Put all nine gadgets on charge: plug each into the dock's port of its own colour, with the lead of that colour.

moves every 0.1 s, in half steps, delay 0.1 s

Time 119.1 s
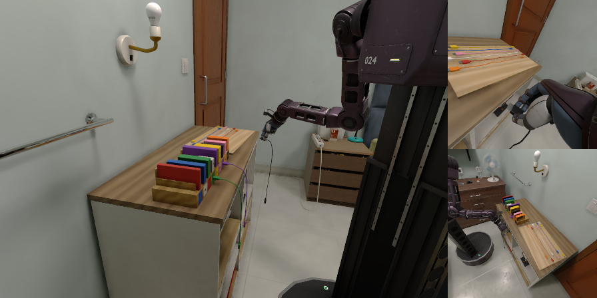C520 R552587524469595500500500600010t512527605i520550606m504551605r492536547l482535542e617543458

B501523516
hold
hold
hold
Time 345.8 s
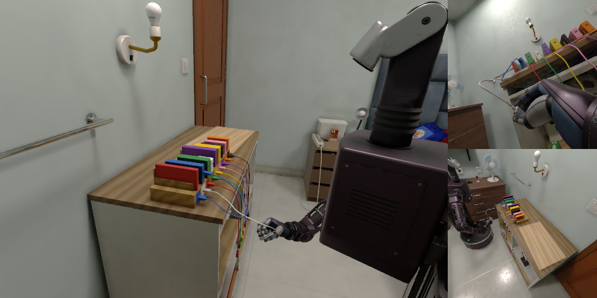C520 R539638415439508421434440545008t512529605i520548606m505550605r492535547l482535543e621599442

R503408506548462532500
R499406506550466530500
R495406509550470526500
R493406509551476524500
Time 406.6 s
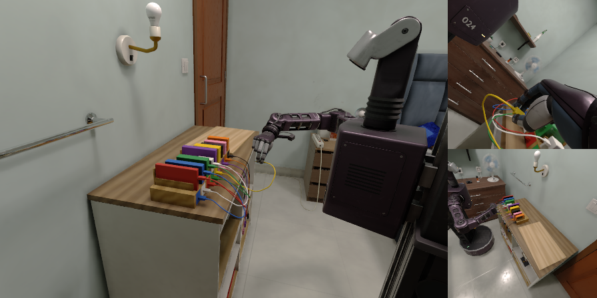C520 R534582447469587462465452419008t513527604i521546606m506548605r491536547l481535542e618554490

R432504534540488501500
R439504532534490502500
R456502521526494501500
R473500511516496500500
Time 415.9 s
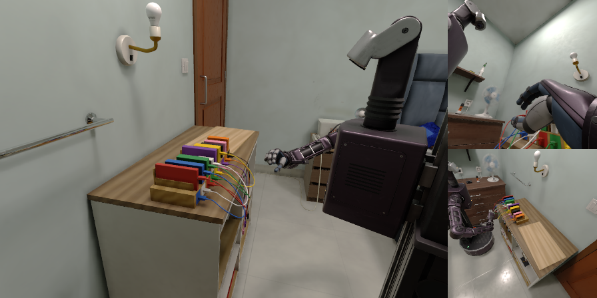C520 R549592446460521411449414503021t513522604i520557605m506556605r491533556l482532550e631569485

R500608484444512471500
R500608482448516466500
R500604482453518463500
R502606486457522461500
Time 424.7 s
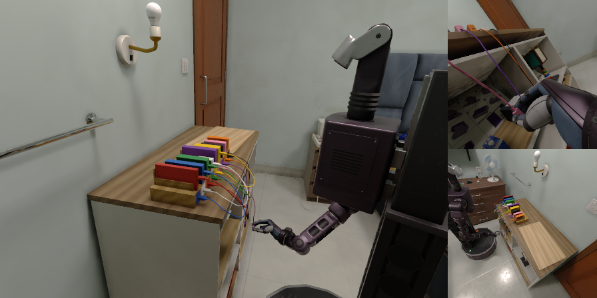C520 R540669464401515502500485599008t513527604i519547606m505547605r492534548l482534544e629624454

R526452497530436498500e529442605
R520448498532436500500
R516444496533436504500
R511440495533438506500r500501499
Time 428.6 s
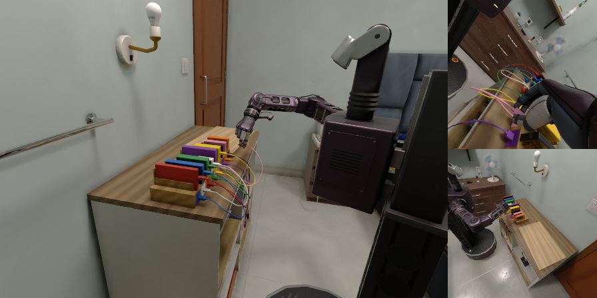C520 R523581482477597496468488406008t513526604i521546606m506547605r492536547l482535543e603545512

R485514522503500496500
R472530548507500489500
R464534553508500487500
R465528547509500489500
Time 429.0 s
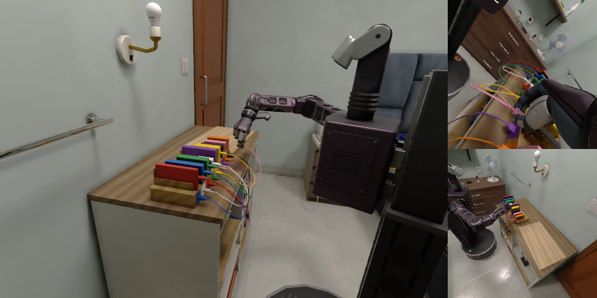C520 R520584487481598498467492406008t513526604i520546605m506547605r492536547l482535543e599546512

R467518530505500493500
R470508516t503518494i498491496m498492496e461490491
R477502507e477488493
R486498502e487490495
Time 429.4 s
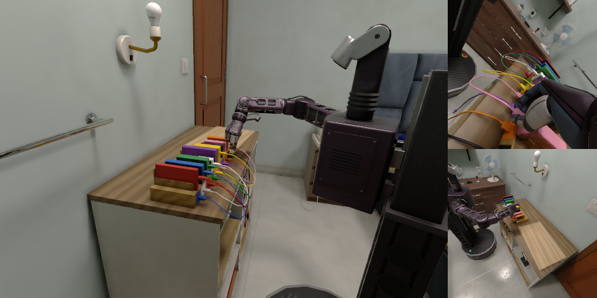C520 R513588495487599501467496406008t513526604i520546605m506547605r492536547l482535543e589546510

R496500498502500500500
R498498498
hold
hold
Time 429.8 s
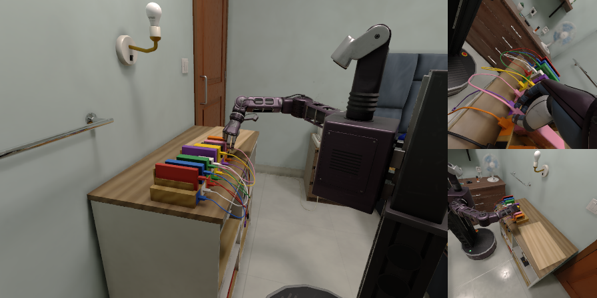C520 R511588496487599502467497406008t513526604i520546605m505547605r492536547l482535543e587545509

hold
R498500498
R496500498
R494498497
R496498498
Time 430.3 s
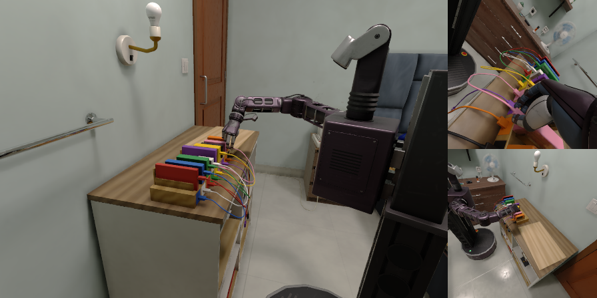C520 R510588496487599502467497406008t513526604i521546605m505547605r492536547l482535543e586545509

R496498498
hold
R498498496
R498496496
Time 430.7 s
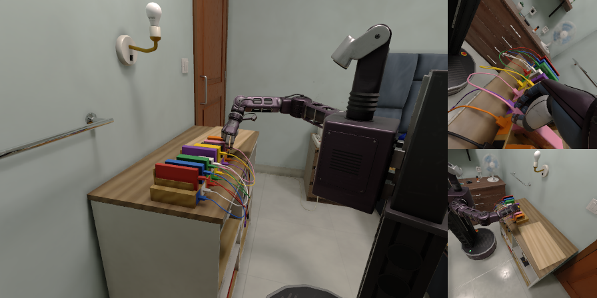C520 R510588496487599502467497406008t514526604i521547605m505546604r492536547l482535543e585545508

R498496498
R500498502t500519493i497490496
R500500502
R500502502
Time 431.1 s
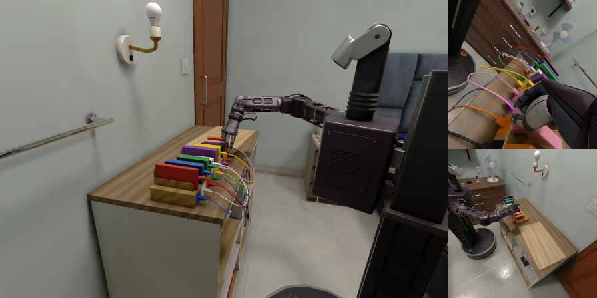C520 R510588496487599502467497406008t514526604i520547605m505546604r492536547l482535543e585545508

R498504500
R498504498
R497502494
R497502494
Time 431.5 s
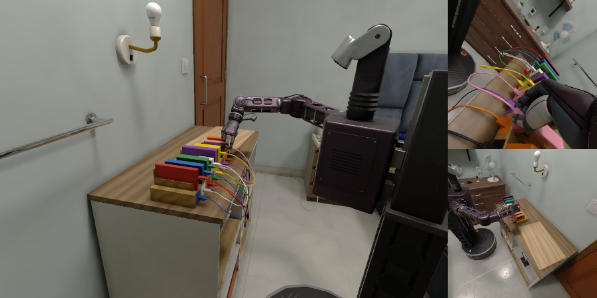C520 R510589496487599502467497406008t514526604i520547605m505547604r492536547l482535543e585545508

R497498494t500518494i498490496m500493497
R497496494
R497496494
R499498494
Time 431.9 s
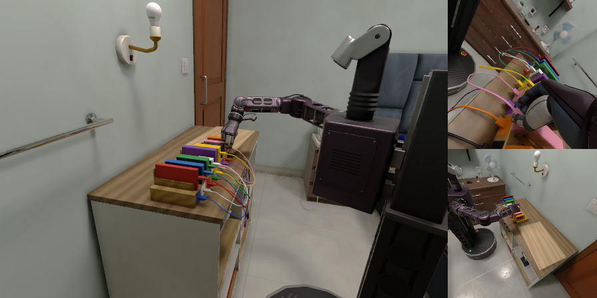C520 R509588495487599502467497406008t514526604i519547605m505546604r492536547l482535543e585545508

hold
hold
R500498498t498518493m500495497
R500498502
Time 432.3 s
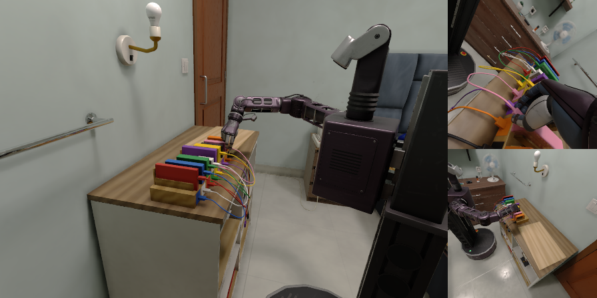C520 R509588495487599502467497406008t514526604i519547605m505546604r492536547l482535543e585545508

R498498504
R497498506
R493500505
R489500505e489492495
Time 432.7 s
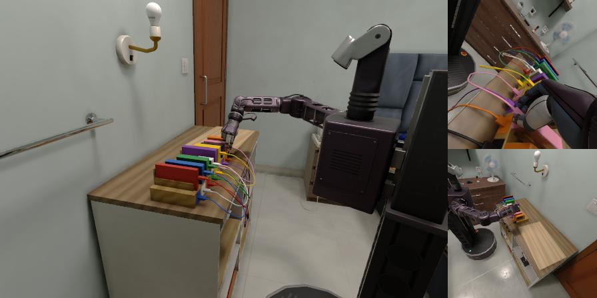C520 R509588496487599502467497406008t513527604i519547605m506548605r492536547l482535543e585545508

R488500503e491486495
R490500503
R492500503
hold
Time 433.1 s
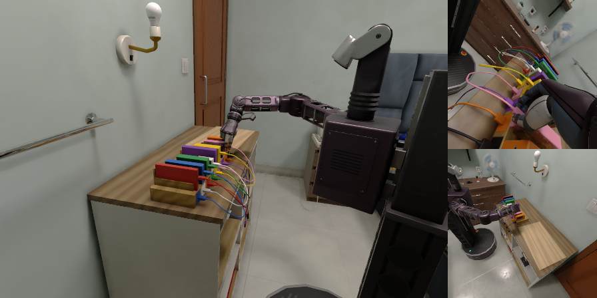C520 R508588497487599502467497406008t513527604i519547605m506548605r492536547l482535543e583543507

hold
R498500498t499509497i499495498m499496498
R502498498t499500500i500499500m500499500
R504490500t500498500i500502500m500502500
R504478498500500502500t500496500i500504500m500504500
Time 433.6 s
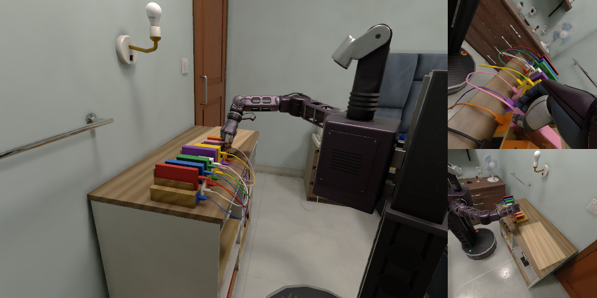C520 R509588497487599502467497406009t513526604i519547606m506548605r492536547l482535543e584543508

R506456497503500510500t500495500i500509500m500508500r500500501l500500501
R507438495506500517500t500496500i500508500r500497503l501498503
R511426495507500523500t500499500i500505500m500504500r500498505l500499503
R513430494507500525500t500501500r500499503l501498505
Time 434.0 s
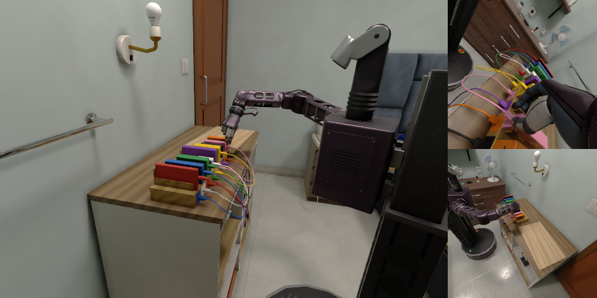C520 R509580497480598504467497406021t513521604i519555606m506555605r492535548l482535544e588539509

R519456492504498520500r500500502
R529486486501494510500r500501503l500499503
R550498478497488506500
R573500471497482506500r500500503l500500501
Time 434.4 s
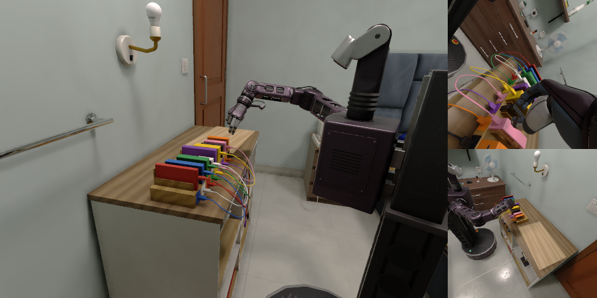C520 R513570495466594507470496405021t513522604i519556606m506556605r492534552l482533548e597537510

R588500465497478510500l501500501
R598500460497476512500
R600500460496474515500r500500501l500500501
R598504462496472517500e597522488
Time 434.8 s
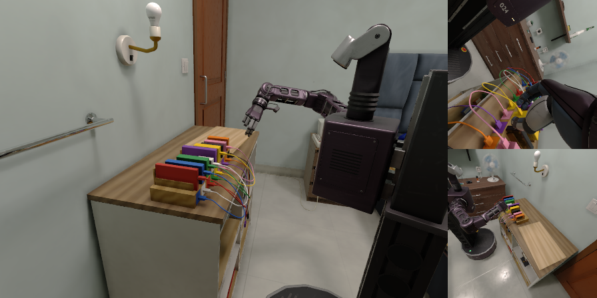C520 R531570488459591499485492402021t513522604i519556606m506556605r492534555l482533550e615541512

R590512465498470518500e589520483
R583522468499468522500
R566542476501468526500
R548560484502468532500
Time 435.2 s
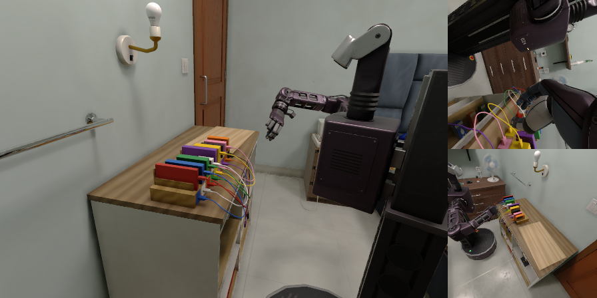C520 R550572481447584488507490401021t513522604i519556606m506556605r492534555l482533550e634546508

R529580492504466536500
R516596498509468539500
R508606501512472545500
R506608501516474548500
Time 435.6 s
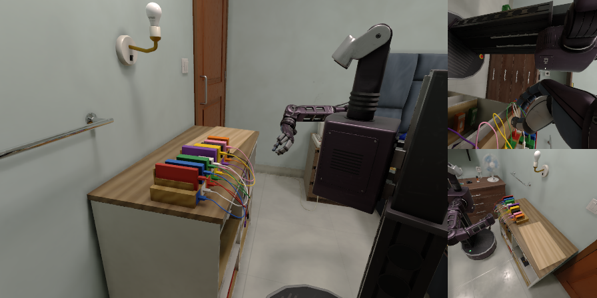C520 R557588478431568476532499405021t513522604i519556606m506556605r492534555l482533550e643552505

R506608501522478552500
R504610500529486553500
R502610500537494554500
R502608502547500553500
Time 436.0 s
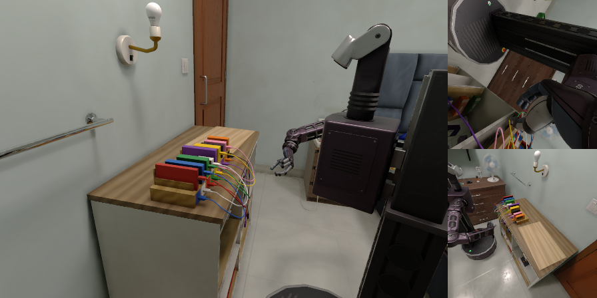C520 R558611479414542472541527413021t513522604i519556606m506556605r492534555l482533550e645557503

R500604504556506546500
R498596504561512539500
R498570504553514526500
R498548504542512515500
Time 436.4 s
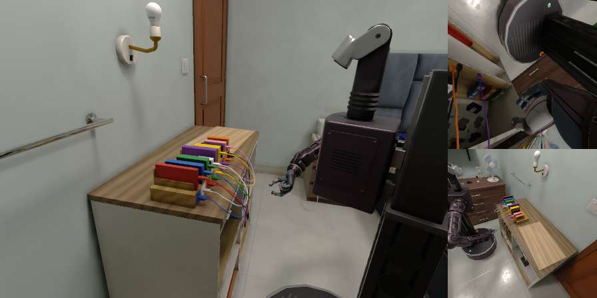C520 R558633480402517486522569431021t513522604i519556606m506556605r492534555l482533550e645564502

R496536502535510510500
R496536502533510508500
R496540502541510507500
R498548504553512506500e518564466
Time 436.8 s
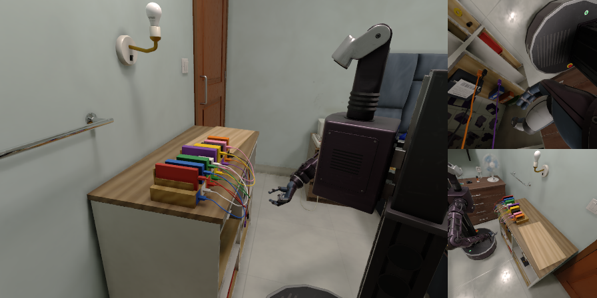C520 R557642481401510498510587452021t513522604i519556606m506556605r492534555l482533550e646570500

R497550504561514505500e515576458
R497554504569516502500
R493552507574514499500
R493552507578512495500
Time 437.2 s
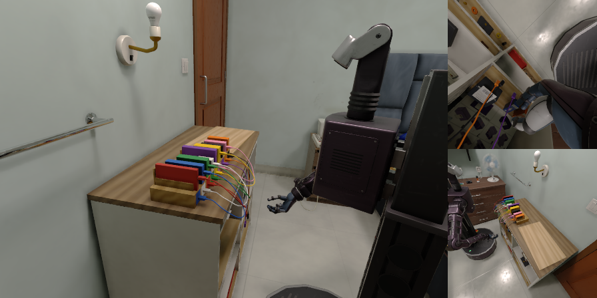C520 R557653483401504511504600494021t513522604i519556606m506556605r492534555l482533550e648586493

R495550505577510491500
R493548505577508487500
R491546505576504483500
R489544505576502481500
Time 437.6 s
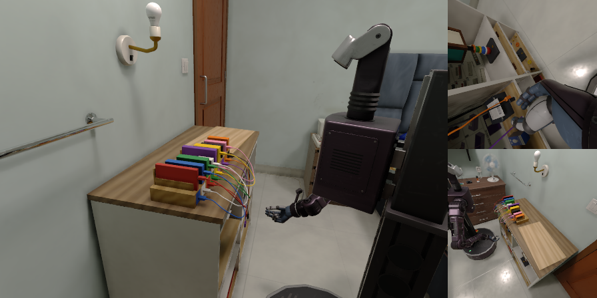C520 R556664485402502520511587549021t513522604i519556606m506556605r492534555l482533550e643603482

R487542506576500477500
R485544506573498473500
R481548506571496469500
R475554509565496468500
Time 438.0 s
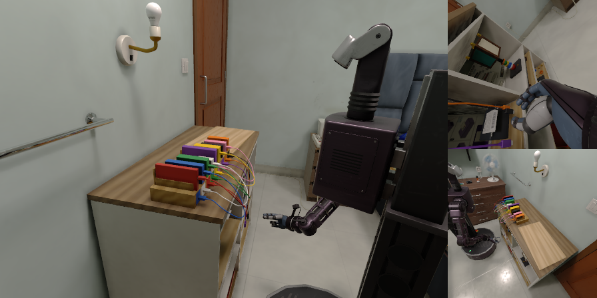C520 R554674486403507522522544587021t513522604i519556606m506556605r492534555l482533550e633615472

R473556509553496469500e429540448
R477546507532498480500e444528456
R485530506e461516475
R493514505502500498500
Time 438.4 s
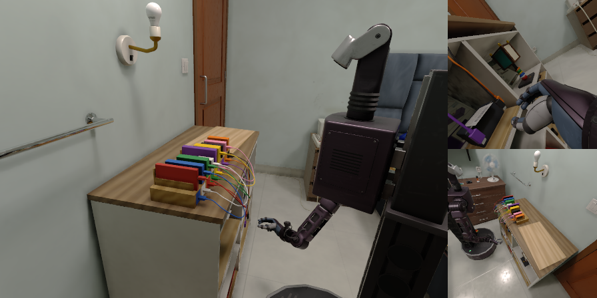C520 R549685488404517523524503597021t513522604i519556606m506556605r492534555l482533550e619624461

hold
hold
hold
hold
hold
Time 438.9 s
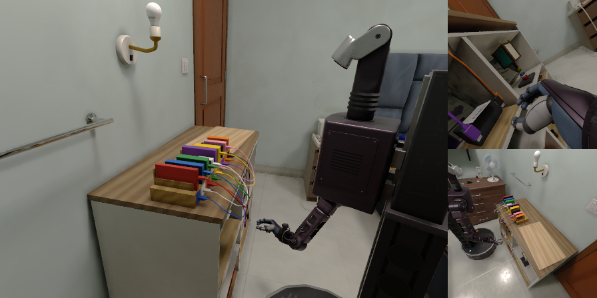C520 R548687489404518523524502597021t513522604i519556606m506556605r492534555l482533550e616624460

R498502500
hold
hold
hold
B496504499
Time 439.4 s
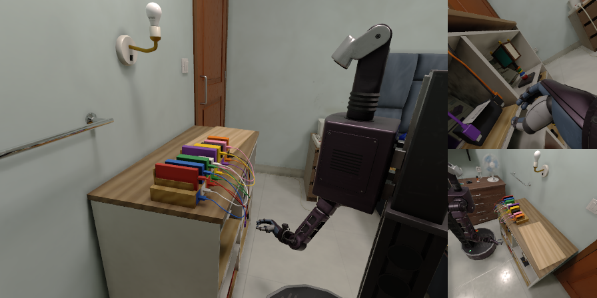C520 R548687489404518523524502597021t513522604i519556606m506556605r492534555l482533550e616624460

B488514497
B478524494
B474528493
B478524494
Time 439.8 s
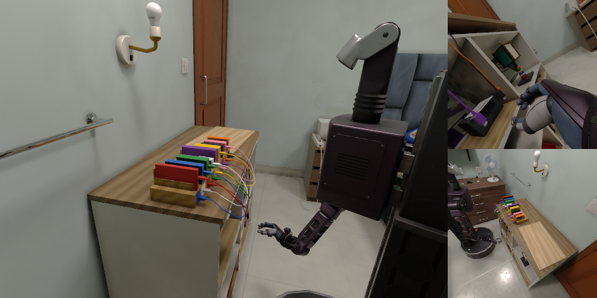C520 R549687480405518524525502597021t513522604i519556606m506556605r492534555l482533550e617624453

B488513497
hold
hold
hold
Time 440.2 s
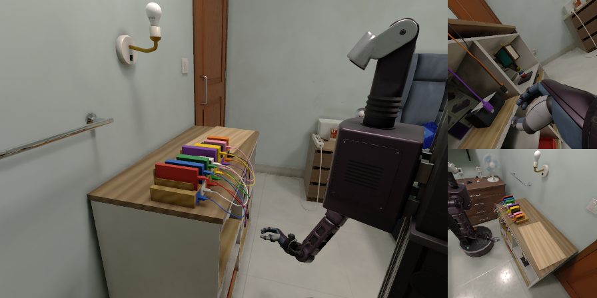C520 R551687473405518525526502597021t513522604i519556606m506556605r492534555l482533550e618624443

hold
hold
hold
R481488506502496502500t500497500i500503499m499503500
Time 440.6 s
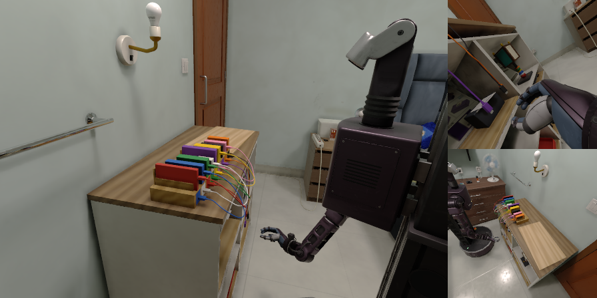C520 R551687474405518525526502597021t513522604i519556606m506556605r492534555l482533550e618624444

R463476513502494504500
R456472517502492504500i501503500
R458472517504492503500m500501500
R458472515505492505500
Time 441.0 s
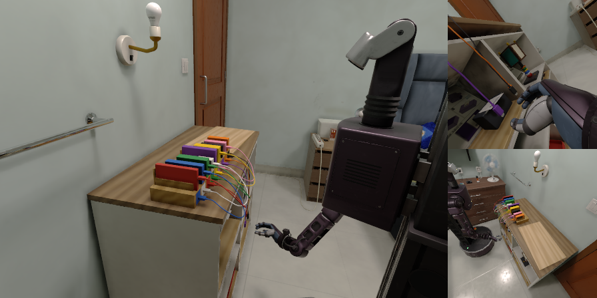C520 R543682477403515521521501598027t512519604i520559605m505559605r492534555l482533550e617623446

R458474515503492506500
R461486511
R466496506
R476502503
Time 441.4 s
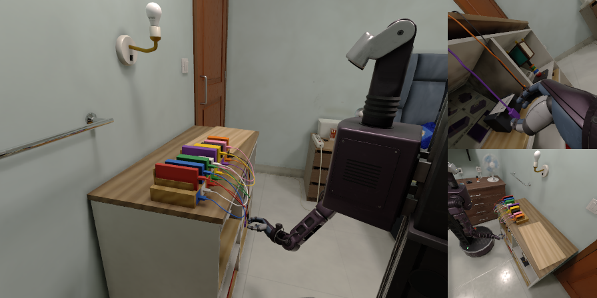C520 R534678479402512517517500599027t512519604i520560605m505559605r492534555l482533550e611623449

R484502502
hold
R496500498
hold
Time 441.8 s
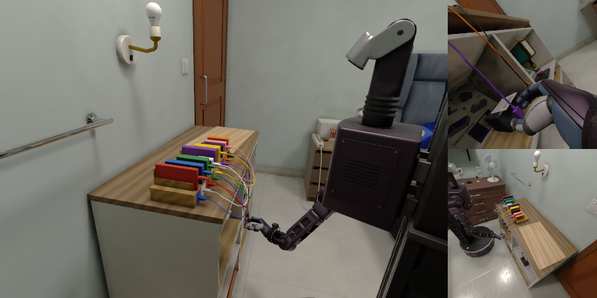C520 R532678480402512517517500599027t512519604i520560605m505559605r492534555l482533550e609623449

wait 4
R500500502t500504500i500495500m500495500
hold
R500500502t500504500i500495500
Rt500503500i499494500m500495500
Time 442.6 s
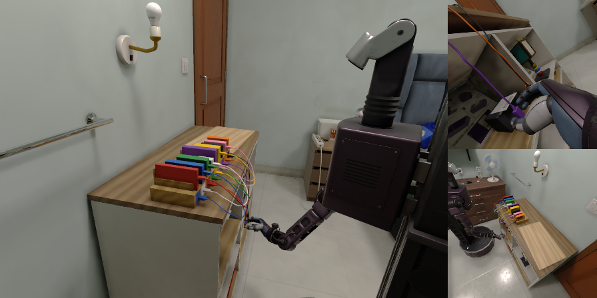C520 R532678480402512517517500599021t513522604i520556605m505556605r492534555l482533550e609623449

Rt500503500i500495500m500495500
Rt500503500i500494500m500495500
Rt500503500i500494500m500495500
Rt500504500i500494500m500495500
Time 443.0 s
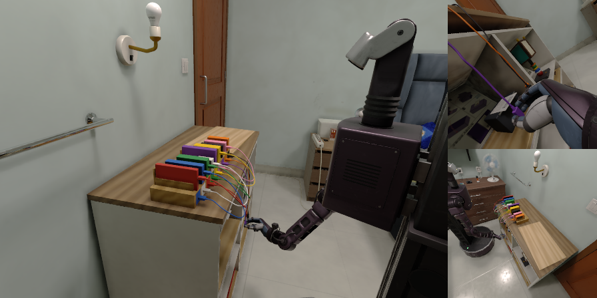C520 R532678480402512517517500599012t513525604i520550606m505550605r492534555l482533550e609623449

Rt500499500i500499499m500497500
Rt501505499i499497499m500499499l500500499
Rt501511497i498496498m500497498r500500498l501500498
Rt502516495i498494498m500496497
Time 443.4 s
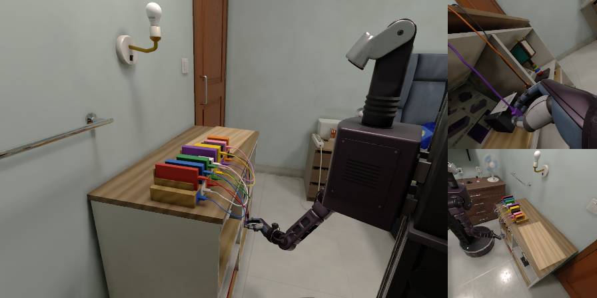C520 R532678480402512517517500599011t513524605i520548605m505548606r492534555l482533550e609623449

Rt501514495m500495497r500500497l501500498
Rt501514496i499492497m499493497l501500498
Rt501513496r500500498
Rr500500498l500500498
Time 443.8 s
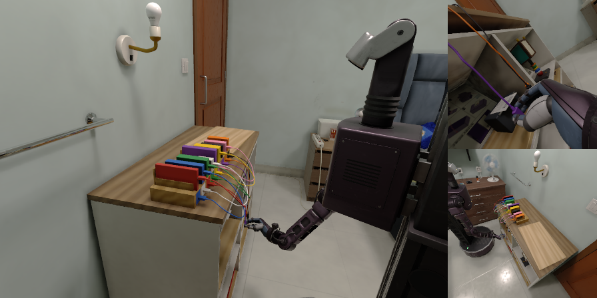C520 R532678480402512517517500599008t513527604i520548606m505548605r492534553l483533548e609623449

Rr500500498l500500498
hold
Rr500500498l500500498
hold
R500498498t502516495i498491497r500500498l500501499
R508494497t502517494m500492496r499501498l500501499
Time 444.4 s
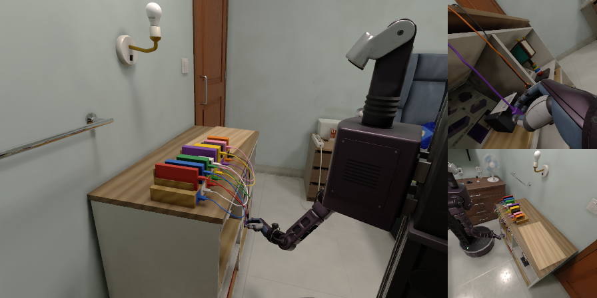C520 R532678480402512517517500599008t513527604i520547606m505548605r492534549l482533544e609623449

R518488496496500502500t502518494
R533480490480502515500i498490496l500501499
R543472487461504527500r500501499
R542468485446504533500
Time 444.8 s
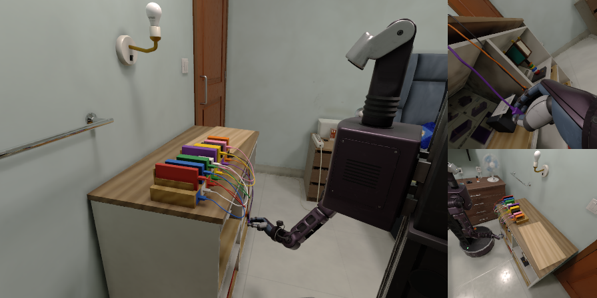C520 R537675479402507517518511598008t512527604i520547606m505548605r491535548l482534543e615622451

R536468484436504534500
R528470484433502532500
R522472485433500530500
R518472484431498529500
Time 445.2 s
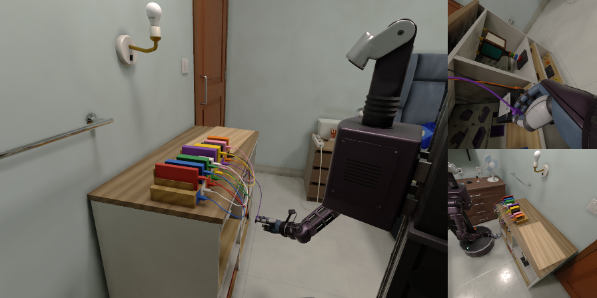C520 R544668476402492520512559580008t512527604i520547606m505548605r492535547l482534543e630617456

R518470484428496525500
R516466484428492521500e544448543
R514462480428488519500e540442546
R510458481429486515500e535440542
